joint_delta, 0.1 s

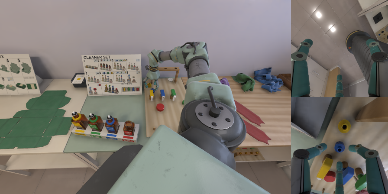R joints 83 71 -111 65 -101 76 -68, 432 -616 71, -1 0 -100, -77 -64 0, 62, tips 0 -45 147, 31 18 147, -31 18 147. L joints 135 86 -109 124 -126 141 -73, 304 428 349, 0 0 -100, 50 -87 0, 142, tips 0 82 147, 71 -41 147, -71 -41 147. Torso joints 428. Base. Head -52 47. Camera 73 -63 663, 41 -53 -74, -79 -61 0

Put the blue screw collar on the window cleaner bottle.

R496500501499502494502490t500507500i497499499m503498500 B500500500 E501500
